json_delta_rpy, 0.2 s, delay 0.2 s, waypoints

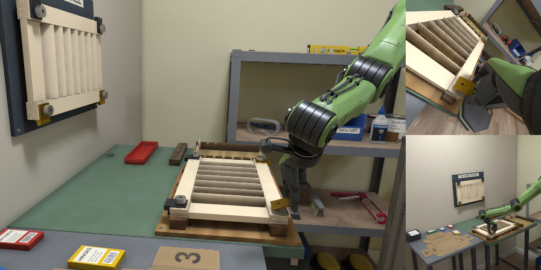R 440 -429 70, -4 11 -99, -94 -34 0, 22, tips 15 21 125, 15 71 126, 7 45 63, -10 43 56. Base. Camera 1106 -366 364, -90 -38 -23, -40 92 4

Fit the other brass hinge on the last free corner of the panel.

{"arm": {"position": {"x": 2.6, "y": -0.8, "z": -6.6}, "rotation": {"roll": -4.4, "pitch": -3.1, "yaw": -3.0}, "grip": 0.08, "thumb": {"thumb_x": 0.8, "thumb_y": 8.6, "thumb_z": -1.2}, "index": {"index_x": 1.0, "index_y": -8.6, "index_z": -1.4}, "middle": {"middle_x": -0.5, "middle_y": -0.5, "middle_z": 0.3}, "ring": {"ring_x": 0.0, "ring_y": -0.8, "ring_z": 0.5}}, "base": {"forward": -0.1, "left": 0.0, "turn_left": 0.0}}
